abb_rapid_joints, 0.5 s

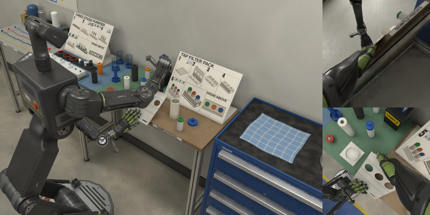R joints 74 14 -59 49 77 -98 18, 547 -96 952, -68 7 -73, 70 33 -63, 30, tips 55 104 74, 27 143 97, 4 154 102, -18 145 97, -39 121 88. L joints 22 -4 -87 53 -91 -78 114, 452 -94 765, 94 -1 -35, -34 21 -92, 30, tips 55 -104 74, 26 -144 96, 5 -154 102, -18 -145 97, -40 -123 84. Torso joints 435. Base. Camera -447 -1160 1945, 58 55 -60, 71 -70 4
T_ROB_R: MoveAbsJ [74.3,14.0,-58.7,48.6,76.8,-98.0,18.0], vmax, fine, tool0;
T_ROB_R: g_MoveTo 29.7;
T_ROB_R: Set_thumb [55.3,103.9,73.8];
T_ROB_R: Set_index [26.6,143.5,96.7];
T_ROB_R: Set_middle [4.4,153.6,101.6];
T_ROB_R: Set_ring [-17.8,144.9,97.3];
T_ROB_R: Set_little [-39.3,120.7,88.1];
T_ROB_L: MoveAbsJ [22.0,-3.9,-87.3,52.9,-90.8,-78.3,114.3], vmax, fine, tool0;
T_ROB_L: g_MoveTo 29.9;
T_ROB_L: Set_thumb [55.4,-104.1,73.9];
T_ROB_L: Set_index [26.2,-144.1,96.1];
T_ROB_L: Set_middle [4.9,-153.9,101.9];
T_ROB_L: Set_ring [-17.7,-144.9,97.2];
T_ROB_L: Set_little [-40.2,-123.0,84.5];
Set_torso [435.1];
Set_base [0.0,0.0,0.0];

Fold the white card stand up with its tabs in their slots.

T_ROB_R: MoveAbsJ [72.0,20.8,-56.6,65.8,77.0,-99.3,26.4], vmax, fine, tool0;
T_ROB_R: g_MoveTo 30.0;
T_ROB_R: Set_thumb [55.3,103.4,74.5];
T_ROB_R: Set_index [26.6,143.1,96.6];
T_ROB_R: Set_middle [4.5,153.6,101.6];
T_ROB_R: Set_ring [-17.8,144.2,98.1];
T_ROB_R: Set_little [-40.2,123.0,85.0];
T_ROB_L: MoveAbsJ [18.4,1.1,-81.6,71.3,-78.2,-70.4,99.5], vmax, fine, tool0;
T_ROB_L: g_MoveTo 15.1;
T_ROB_L: Set_thumb [56.0,-103.9,74.7];
T_ROB_L: Set_index [28.5,-133.9,106.3];
T_ROB_L: Set_middle [3.6,-153.1,101.6];
T_ROB_L: Set_ring [-18.1,-144.6,97.5];
T_ROB_L: Set_little [-39.1,-119.9,88.9];
Set_base [0.0,-0.1,0.0];
